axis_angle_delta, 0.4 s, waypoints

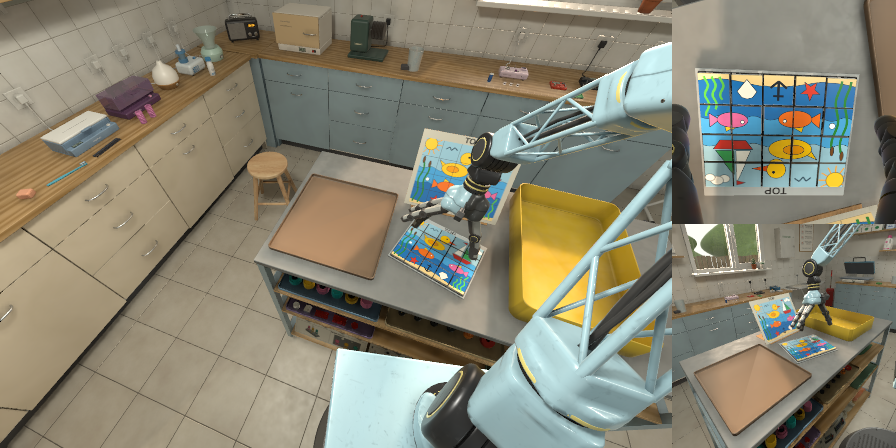R 539 -42 181, -19 15 -97, 49 87 4, 152, tips 0 -93 176, 30 124 157, 0 91 178, -30 124 157. Base. Camera 15 213 844, 62 8 -78, 14 -99 0

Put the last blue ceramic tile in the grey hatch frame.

done
